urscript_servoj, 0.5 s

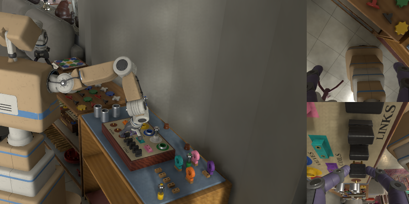R joints 158 62 76 97 76 36 -17, 100 -568 118, 41 40 -82, -67 74 2, 24, tips 0 -21 146, 0 20 146. L joints 132 -2 -113 80 -73 42 -99, 404 70 255, 0 0 -100, 0 -100 0, 126, tips 0 75 146, 0 -74 147. Torso joints 396. Base. Camera -1322 -980 1079, 87 18 -46, 23 -97 6
servoj([2.7541, 1.0809, 1.3212, 1.6917, 1.3280, 0.6353, -0.2959]) # right
rq_move(206) # right
set_thumb([0.000, -0.021, 0.146]) # right
set_index([0.000, 0.020, 0.146]) # right
servoj([2.3058, -0.0422, -1.9723, 1.3949, -1.2754, 0.7402, -1.7324]) # left
rq_move(0) # left
set_thumb([0.000, 0.075, 0.146]) # left
set_index([0.000, -0.074, 0.147]) # left
set_torso([0.396])
set_base([0.000, 0.000, 0.0000])

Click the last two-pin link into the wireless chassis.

servoj([2.8521, 1.1964, 1.2573, 1.5663, 1.4040, 0.6600, -0.2371]) # right
rq_move(237) # right
set_thumb([0.000, -0.006, 0.141]) # right
set_index([0.000, -0.002, 0.137]) # right
servoj([2.3051, -0.0447, -1.9747, 1.3905, -1.2751, 0.7419, -1.7348]) # left
set_base([0.000, 0.000, -0.0002])
